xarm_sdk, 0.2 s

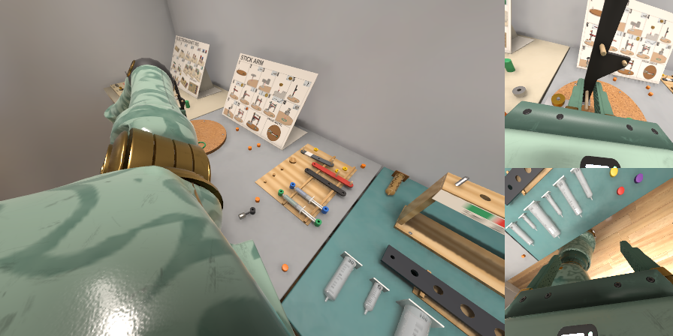R 347 -222 256, 0 0 -100, 0 -100 0, 110. L 157 809 114, 92 29 -25, 30 -95 0, 19. Base. Head 66 46. Camera 160 74 459, 28 64 -72, 91 -41 0
right.set_servo_cartesian([346.6, -221.7, 255.7, 180.0, 0.2, 0.0])
right.set_gripper_position(850)
left.set_servo_cartesian([156.8, 809.4, 113.8, -179.8, -75.4, 17.3])
left.set_gripper_position(145)
base.move(0.0, 0.0, 0.0)
head.move(66.0, 45.8)

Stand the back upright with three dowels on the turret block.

right.set_servo_cartesian([346.7, -222.1, 255.6, 180.0, 0.2, 0.0])
left.set_servo_cartesian([156.8, 808.6, 108.4, -180.5, -75.3, 18.0])
left.set_gripper_position(0)
base.move(0.0, -0.2, 0.0)
